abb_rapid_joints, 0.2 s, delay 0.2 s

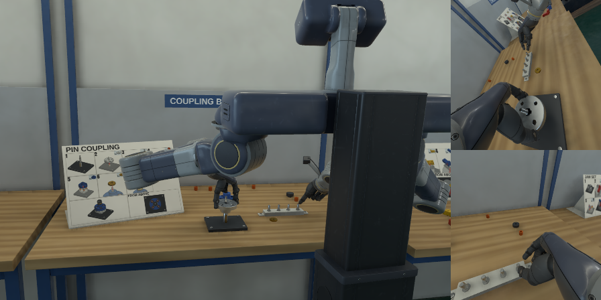R joints 60 54 -94 98 14 -56 102, 588 -210 61, 40 41 -82, 76 -65 4, 7, tips 15 31 124, 15 63 125, 6 44 74, -10 40 66, -22 39 59. L joints 44 73 -87 83 91 -58 -31, 536 117 86, 0 0 -100, -45 90 0, 74, tips 15 -3 125, 23 -94 128, 6 -91 126, -10 -43 56, -22 -42 51. Torso joints 603. Base. Camera -728 451 548, 95 -24 -20, -24 -97 3
T_ROB_R: MoveAbsJ [60.0,54.0,-93.9,97.7,14.2,-56.3,102.5], vmax, fine, tool0;
T_ROB_R: g_MoveTo 7.0;
T_ROB_R: Set_thumb [14.8,31.3,124.3];
T_ROB_R: Set_index [15.2,62.8,125.4];
T_ROB_R: Set_middle [6.3,43.9,74.2];
T_ROB_R: Set_ring [-9.8,40.0,66.2];
T_ROB_R: Set_little [-21.6,39.2,59.4];
T_ROB_L: MoveAbsJ [44.3,73.4,-87.5,82.8,91.0,-57.5,-30.6], vmax, fine, tool0;
T_ROB_L: g_MoveTo 74.1;
T_ROB_L: Set_thumb [14.7,-3.1,124.9];
T_ROB_L: Set_index [23.3,-93.7,127.6];
T_ROB_L: Set_middle [6.0,-90.6,125.6];
T_ROB_L: Set_ring [-9.9,-43.0,56.2];
T_ROB_L: Set_little [-21.8,-41.6,51.0];
Set_torso [603.4];
Set_base [0.0,0.0,0.0];

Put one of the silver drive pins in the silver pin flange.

T_ROB_R: MoveAbsJ [60.1,54.0,-93.9,98.0,14.2,-56.3,102.4], vmax, fine, tool0;
T_ROB_R: g_MoveTo 7.7;
T_ROB_R: Set_thumb [15.3,30.5,124.9];
T_ROB_R: Set_index [15.8,63.2,125.6];
T_ROB_R: Set_middle [6.2,43.8,74.5];
T_ROB_R: Set_ring [-9.9,39.6,65.8];
T_ROB_R: Set_little [-20.9,39.2,59.4];
T_ROB_L: MoveAbsJ [44.3,72.2,-88.6,82.2,90.3,-56.1,-31.4], vmax, fine, tool0;
T_ROB_L: g_MoveTo 58.6;
T_ROB_L: Set_thumb [15.9,-38.8,120.3];
T_ROB_L: Set_index [22.3,-84.6,128.6];
T_ROB_L: Set_middle [6.1,-71.6,122.6];
T_ROB_L: Set_ring [-10.0,-43.3,56.1];
T_ROB_L: Set_little [-21.1,-40.8,51.6];
Set_base [-0.1,0.0,0.0];
